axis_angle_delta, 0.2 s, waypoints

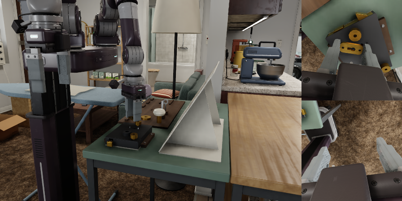R 189 -478 248, 1 1 -100, 0 -100 -1, 94. L 298 -158 73, 0 0 -100, 73 -69 0, 45. Base. Camera 532 -983 352, -19 95 -25, 98 20 1

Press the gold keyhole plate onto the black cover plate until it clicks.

right position: 0.0 0.0 0.0
left position: 0.5 -1.2 0.0; rotation: -0.01 0.00 1.00 21.8; gripper: 3.5
base: 0.0 0.0 0.0
